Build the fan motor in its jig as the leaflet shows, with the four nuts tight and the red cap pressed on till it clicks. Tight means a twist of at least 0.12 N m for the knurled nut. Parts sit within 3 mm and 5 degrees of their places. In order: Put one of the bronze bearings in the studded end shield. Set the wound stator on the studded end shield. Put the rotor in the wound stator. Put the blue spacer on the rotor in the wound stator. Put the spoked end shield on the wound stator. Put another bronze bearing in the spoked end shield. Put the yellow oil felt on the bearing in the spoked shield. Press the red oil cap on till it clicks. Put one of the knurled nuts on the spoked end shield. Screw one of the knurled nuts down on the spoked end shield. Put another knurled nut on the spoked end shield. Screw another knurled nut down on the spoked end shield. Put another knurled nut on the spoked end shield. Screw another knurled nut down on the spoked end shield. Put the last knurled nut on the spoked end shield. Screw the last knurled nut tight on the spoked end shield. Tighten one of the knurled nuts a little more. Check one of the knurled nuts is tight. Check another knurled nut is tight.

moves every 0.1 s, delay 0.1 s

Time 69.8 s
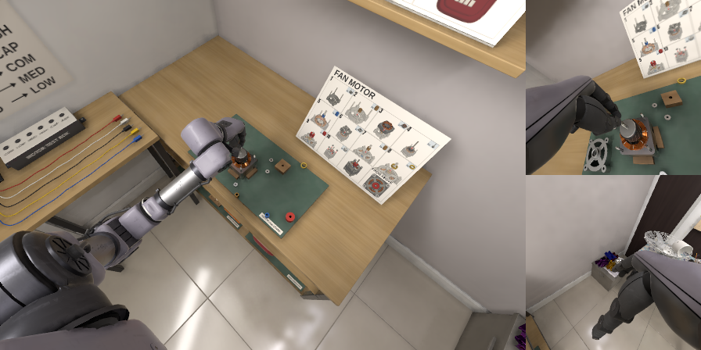C563 R609646216512594532594500465096t515488623i526605624m505606625r484606622l460602603e531653168 L482666361509599506461509408000t515459624i521449624m505445625r488457556l472459550e414644279 E543563

L499499501
L499500501
L499502501
L499503501
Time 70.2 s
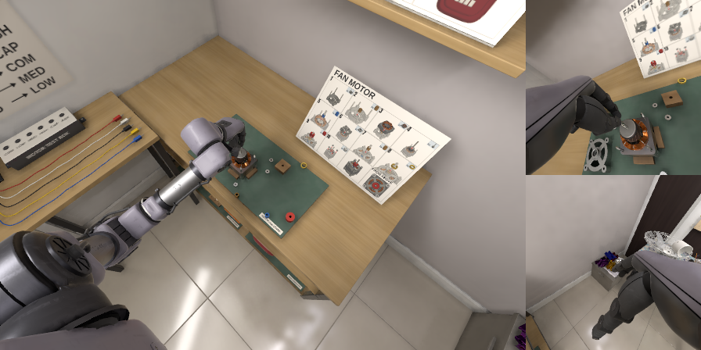C563 R609646216512594532594500465096t515488623i526605624m505606625r484606622l460602603e531653168 L481666361509599506461509408000t515459624i521449624m505445625r488457556l472459550e414644279 E543563

L499504501
L500505501
L500505500
L500505500
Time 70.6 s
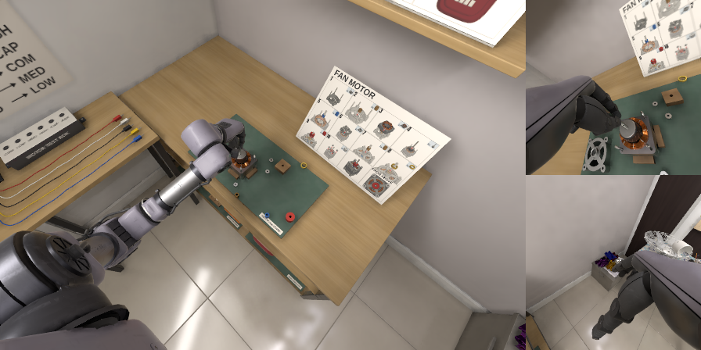C563 R609646216512594532594500465096t515488623i526605624m505606625r484606622l460602603e531653168 L481668361509599506461509408000t515459624i521449624m505445625r488457556l472459550e414644278 E543563

L500503500
hold
hold
L500501501
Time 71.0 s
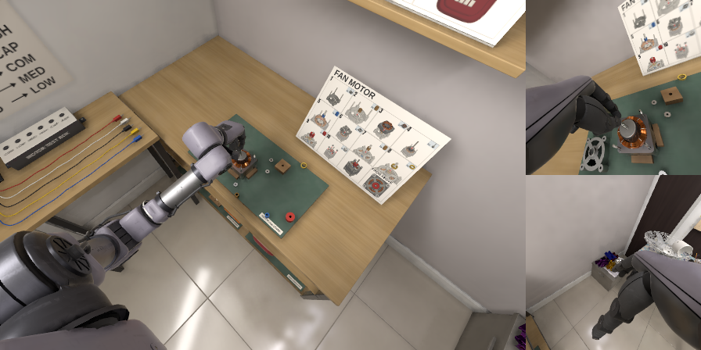C563 R609646216512594532594500465096t515488623i526605624m505606625r484606622l460602603e531653168 L481670361509599506461509408000t515459624i521449624m505445625r488457556l472459550e414645277 E543563

L500503500
L500504500
L500504500
L500502500i499507497m500511494
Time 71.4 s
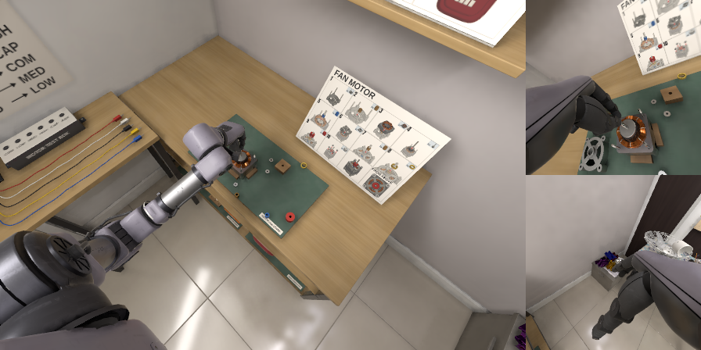C563 R609646216512594532594500465096t515488623i526605624m505606625r484606622l460602603e531653168 L481672361509599506461509408000t515459624i521449624m505445625r488457556l472459550e415645276 E543563

hold
hold
L500501501
L500503500
